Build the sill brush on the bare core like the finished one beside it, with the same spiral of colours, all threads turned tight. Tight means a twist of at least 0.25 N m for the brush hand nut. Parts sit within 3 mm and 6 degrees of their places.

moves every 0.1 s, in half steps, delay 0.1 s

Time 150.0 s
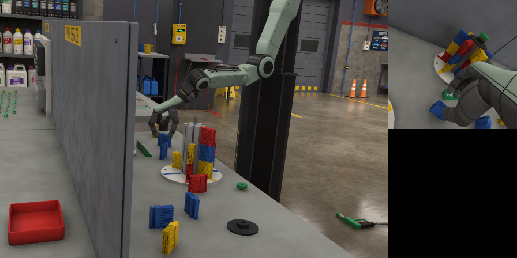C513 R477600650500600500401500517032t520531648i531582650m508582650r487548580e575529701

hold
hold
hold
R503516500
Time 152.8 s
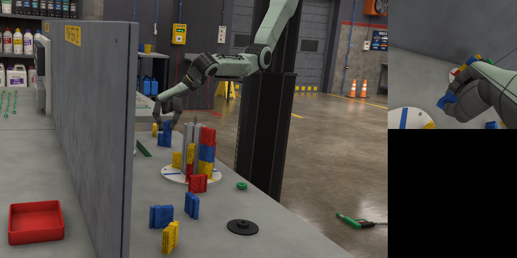C513 R482580613499600500402499519014t520539648i530573650m509572650r487552567e567518679

R523442420500496500500
R531442424
R543444432
R556448442500498500500
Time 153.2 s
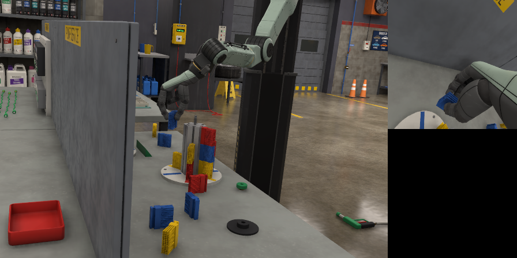C513 R489566594499600500402499518014t520539648i530573650m509572650r487552567e567508665

R568462463
R572480480
R553506493
R527524499
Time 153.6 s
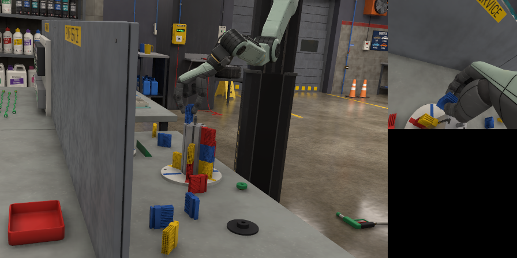C513 R503562588498600500401498517014t520539648i530573650m509572650r487552567e574510664

R508520501
hold
hold
hold
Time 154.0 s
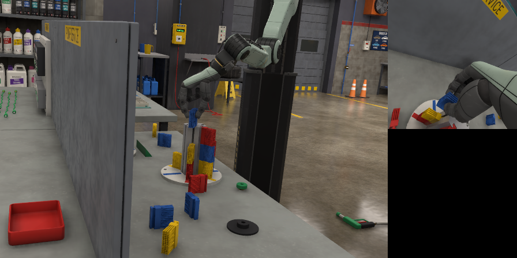C513 R504564588499600500401499517014t520539648i530573650m509572650r487552567e574510664

hold
hold
R502500499500494500500
R502500499500490500500
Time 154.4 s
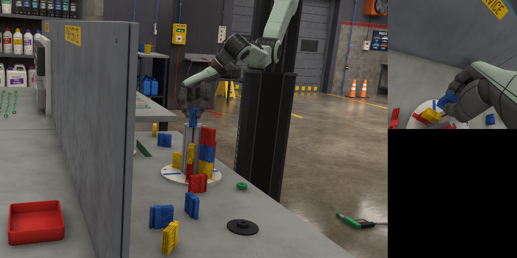C513 R504564588499600500401499515014t520539648i530573650m509572650r487552567e574511664

R502500499501490502500
R502500499501490502500
R503504500
R500508500
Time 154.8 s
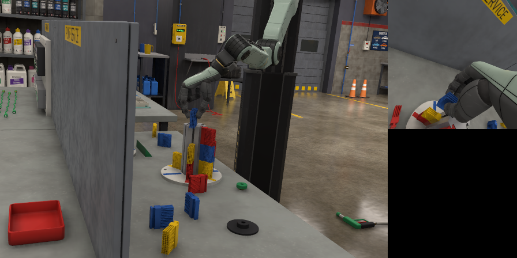C513 R505565588498600501400498509014t520539648i530573650m509572650r487552567e575512666

R500510500
R500508500
R501508502
R500508500
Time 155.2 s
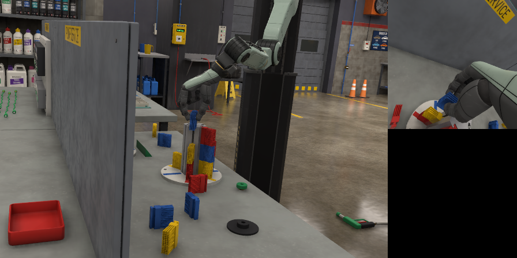C513 R505567588498600501400498509014t520539648i530573650m509572650r487552567e575512666

R500506500
hold
hold
R500512500
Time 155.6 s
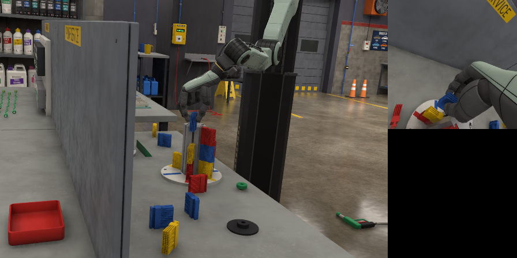C513 R504568588498600501400498509014t520539648i530573650m509572650r487552567e575512666

R501528502
R501538502
R502542499
R502540499
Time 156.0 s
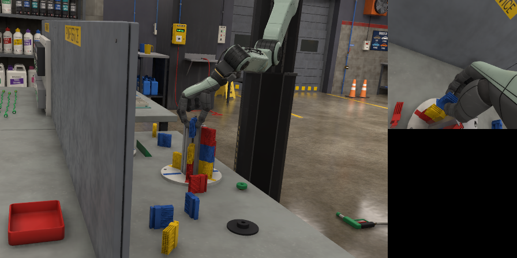C513 R505574588498600501400498509014t520539648i530573650m509572650r487552567e575512666

R500534500
R500522500
R501512502
hold
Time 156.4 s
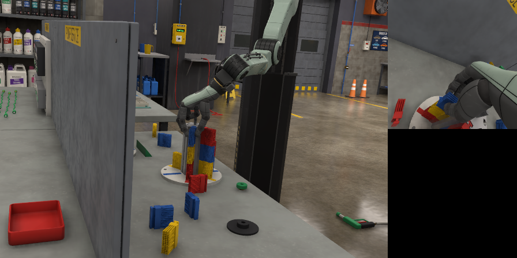C513 R505581588498600501400498509014t520539648i530573650m509572650r487552567e575512665

hold
Rt501517495
hold
Rt500513496i499493497m499493497
R500500500t500505499i500498499m500498499
Rt501500500i500501500m500501500
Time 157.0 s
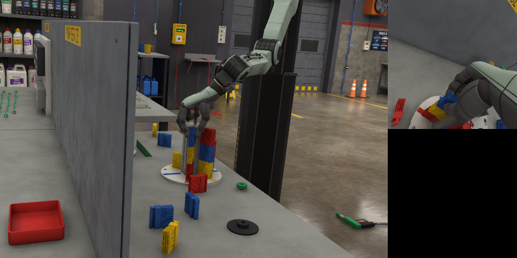C513 R505581588498600501400498509014t519539648i530573650m508572650r487552567e575512665

Rt500499500
Ri500501500m500501500
Rt500499500i500501500
Rt500499500i500502500m500502500
Rt500498500
R500496500t500499500
R500474500t500496500i500504500m500505500r500498505
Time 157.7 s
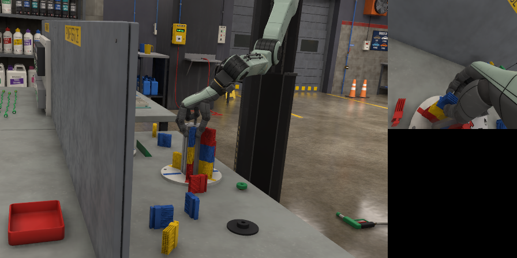C513 R505581588498600501400498509021t520536649i531576650m508575650r487552567e575512665

R495452504t500494500i500506500m500507500r500498506
R471448521t500495500r500499506
R444460545503498500500r500499506
R428480564504498499500r500499506
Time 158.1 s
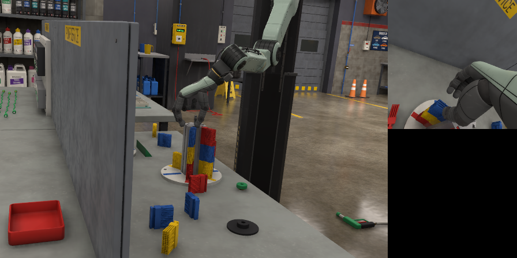C513 R500572591498600501400498509032t519530649i531582650m509582650r487550573e574513667

R426498573506498498500r500498505
R437508582507496499500r500499503
R453510592507496499500
R464508599507496499500
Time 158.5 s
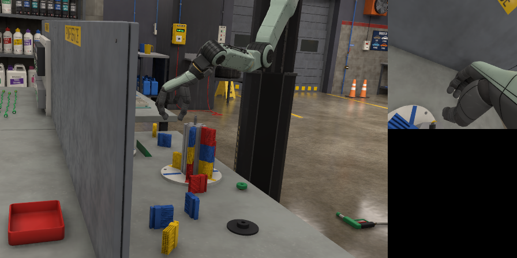C513 R485571608499600506400499506033t519530649i531582650m509582650r487548579e569516675

R468508600506496501500
R472510602508496501500
R475510603508498501500
R477510601507498499500
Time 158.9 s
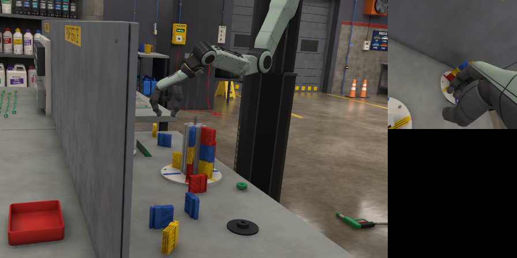C513 R478573634499599511400498503033t519530649i531582650m509582650r487548580e570524691

R478510603507496499500
R479510604508496501500
R482510605508496501500
R483510603507496499500
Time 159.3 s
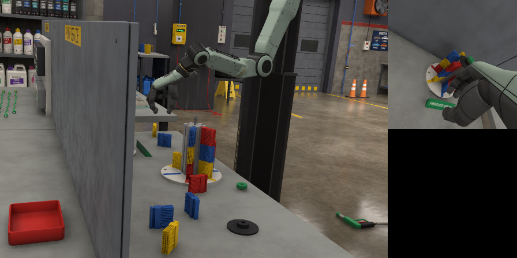C513 R473576657499599516400499499033t519530649i531582650m509582650r487548580e574529702

R483510603509496498500
R483510603510498500500
R483510603508498501500
R483512603508496501500
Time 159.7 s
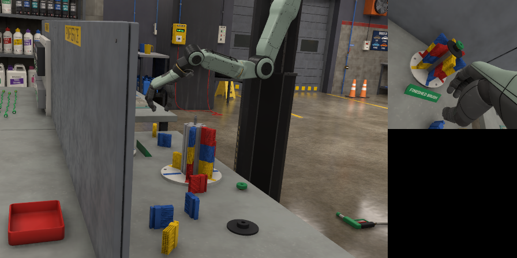C513 R469578680499598522400499497033t519530649i531582650m509582650r487548580e577531711

R483516603508496501500
R483516603508496501500
R485518602507496499500
R485522602508498501500
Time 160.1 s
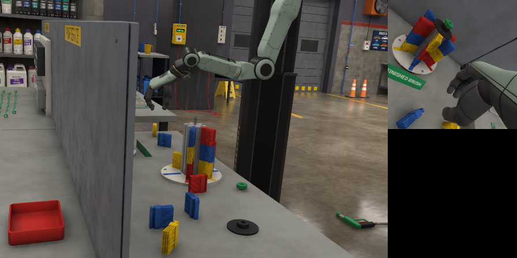C513 R466581704498596527400500493033t519530649i531582650m509582650r487548580e579533717

R485528599508498501500
R486534597508496501500
R486542594507496502500
R489552581506498501500
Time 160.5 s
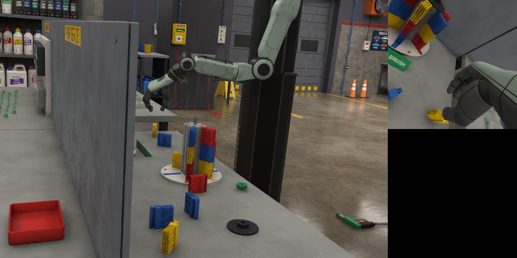C513 R462589726497595532400500491033t519530649i531582650m509582650r487548580e579533722

R490558564
R495556538
R497546515501498502500
R500524503
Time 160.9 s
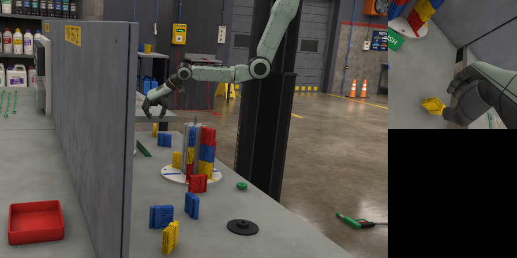C513 R460601735497594534401501490033t519530649i531582650m509582650r487548580e577532724

R502506499501500502500
R502500499
hold
R500502500
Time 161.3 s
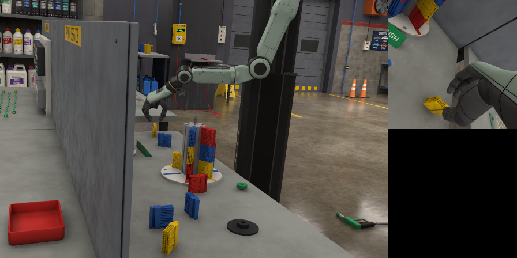C513 R461602735497594534401500490033t519530649i531582650m509582650r487548580e577532724

R500516500
R500532500
R500542500500502500500
R500544500t500502500i500499500m500498500
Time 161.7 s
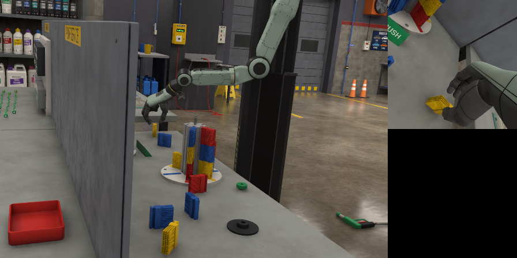C513 R461608735497594534400500490033t519530649i531582650m509582650r487548580e576532724

R500538500t500505500i500495500m500495500
R500526500t500508500i500492500m500491500
R500512500t500510500i500490500m500490500
R502504499t500501500i500499500m500499500
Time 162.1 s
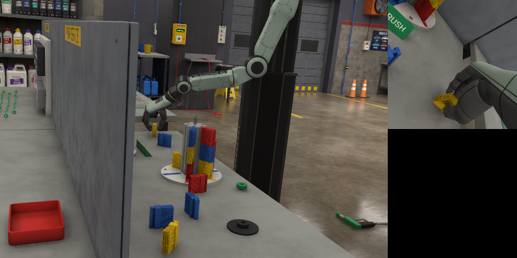C513 R460614735497594534400500491017t519538649i531574650m509574650r487548580e574531724

Rt501506498i500497499m499497498r500500498
Rt501514496i499494498m499494497r500500496
Rt502518494i499491497m499491496
Rt501516495r500500496
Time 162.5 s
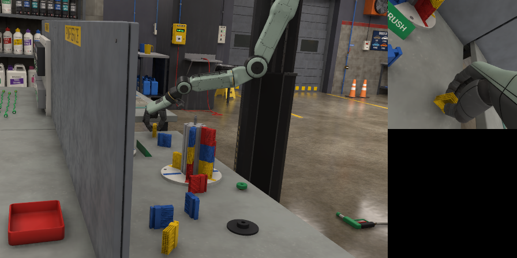C513 R461614735497594534400500491014t520540648i531573650m508573649r487548576e574531724

R500496500t501516495i499491497m500491497r500500497
R504478492r500500497
R509458480500498500500r500501497
R523448455500490500500r500501497
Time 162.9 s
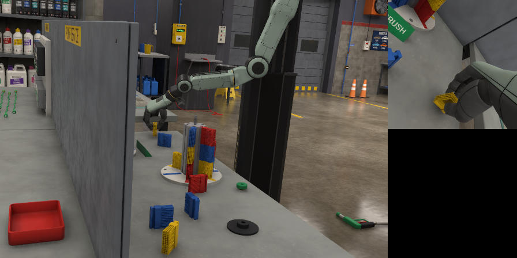C513 R461609733496594534401500490014t520540648i531573649m508573650r487549572e576532724

R537448431500482500500
R542454422500472500500r500501497
R541458423500466500500
R540460426500464500500
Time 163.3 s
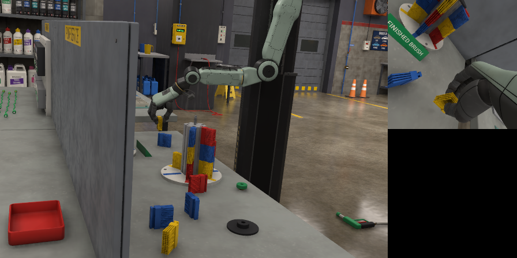C513 R470599717489594533404499471014t520540648i531573649m508573650r487550569e588535722

R540462426499464498500r500502499
R539464424499462498500
R539464424499462498500
R539464424499464498500
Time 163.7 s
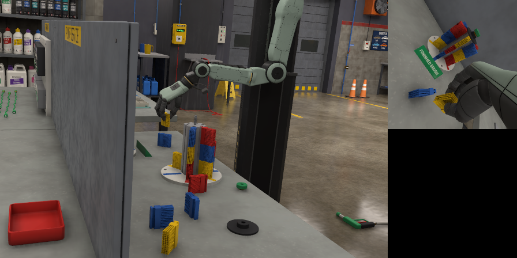C513 R477591703482594529414499448014t520540648i531573649m509573650r487552568e595536723

R540466426499464498500
R540466426500462500500
R539466424500462500500
R539464424499464498500
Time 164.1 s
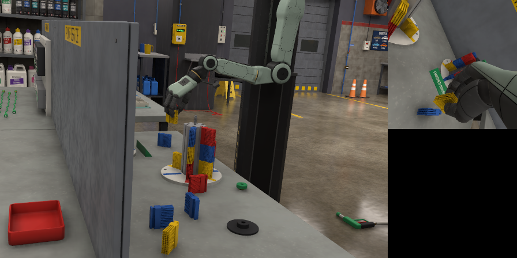C513 R487583684473594523434500424014t520540648i531573649m509573650r487552568e600536723

R539464424499464498500
R539466424497462500500
R539468424497462500500
R538466426499464498500
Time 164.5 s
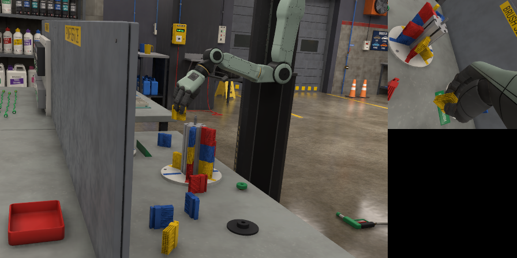C513 R496575667468594514458499409014t520540648i531573649m509573650r487552568e600536722

R539466424499464498500
R538468423499462498500
R538470423499462498500
R538468423499464498500
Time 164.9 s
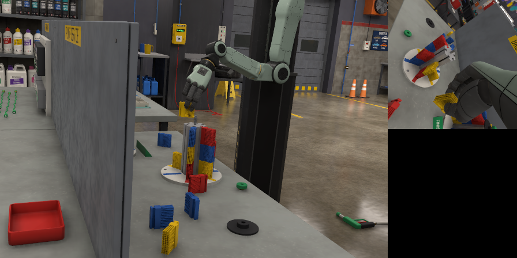C513 R504568650465594505484499401014t519540648i531573649m509573650r487552568e596536719

R538470423499464498500
R538472423499462498500
R539476422499462498500
R540478419499464498500
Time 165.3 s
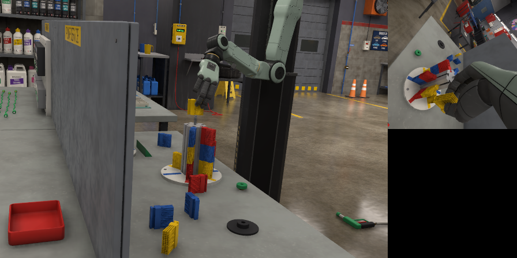C513 R512562635465594496509500400014t520540648i531573649m509573650r487552568e591535715

R541482418499466498500
R540492419499472498500
R538506426499480498500
R525522449499488498500
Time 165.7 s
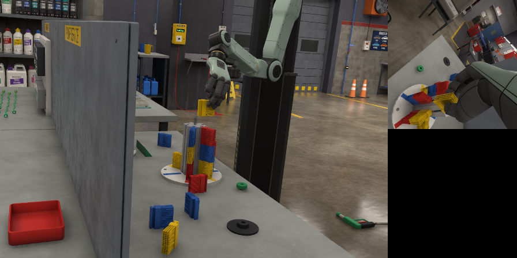C513 R522560615468594488533500405014t519540648i531573649m509573650r487552568e585532705

R513530474
R504522492
hold
hold
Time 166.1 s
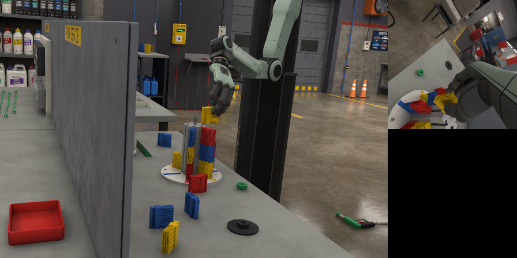C513 R524565612469594487535499406014t519540648i531573649m509573650r487552568e585532705

hold
R501500502497494503500
R501502502497490505500
R501504502
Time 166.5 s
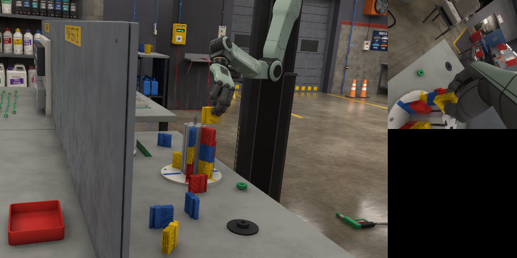C513 R524565612467593485538498408014t519540648i531573649m509573650r487552568e585532705

R500506500
R500508500
R500508500
R500508500
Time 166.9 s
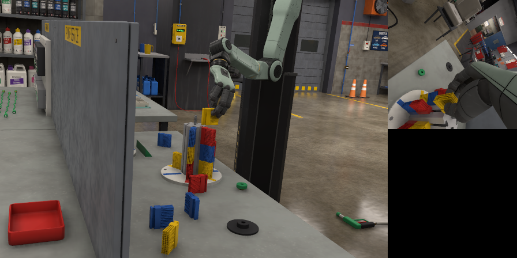C513 R524566612467593484539498408014t519540648i531573649m509573650r487552568e586532706

R500508500
hold
hold
hold
R500514500
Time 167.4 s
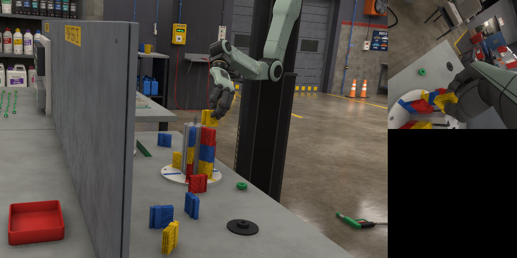C513 R524568612467593484539498408014t519540648i531573649m509573650r487552568e586533706

R500528500
R501538502
R500542500
R500542500
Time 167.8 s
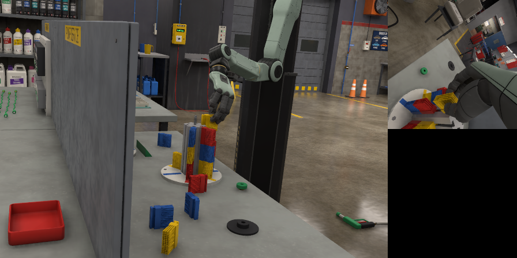C513 R524573612467593485539498408014t519540648i531573649m509573650r487552568e586533706

R501534502
R501522502
R500512500
hold
